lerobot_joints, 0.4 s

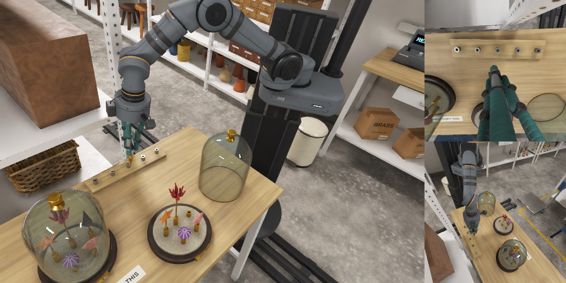R joints 25 35 52 83 -14 45 11, 426 -482 142, 3 -11 -99, -99 -16 -1, 21. Torso joints 848. Base. Camera 1025 -158 759, -76 -8 -65, -20 97 12
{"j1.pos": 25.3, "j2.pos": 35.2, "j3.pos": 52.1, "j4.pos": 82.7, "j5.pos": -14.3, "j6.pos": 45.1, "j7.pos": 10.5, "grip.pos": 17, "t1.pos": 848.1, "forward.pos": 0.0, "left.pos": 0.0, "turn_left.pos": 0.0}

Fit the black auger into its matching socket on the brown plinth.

{"j1.pos": 9.2, "j2.pos": 44.7, "j3.pos": 44.8, "j4.pos": 98.6, "j5.pos": -14.1, "j6.pos": 36.2, "j7.pos": 19.9, "grip.pos": 14, "t1.pos": 847.5, "forward.pos": 0.1, "left.pos": 0.1, "turn_left.pos": 0.0}
